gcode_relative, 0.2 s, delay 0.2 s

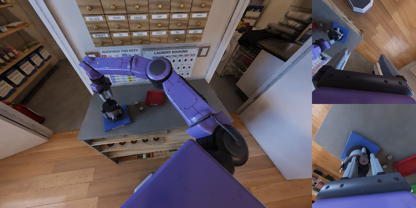R 639 -104 163, 0 0 -100, 40 -92 0, 38. L 540 171 484, 0 0 -100, 0 100 0, 94. Base. Head -40 50. Camera 109 -49 631, 49 -41 -77, -64 -77 0

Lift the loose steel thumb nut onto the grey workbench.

T1 G91 G1 X-0.2 Y-0.3 Z0.0 A0.0 B-0.1 C-25.6 S38.1
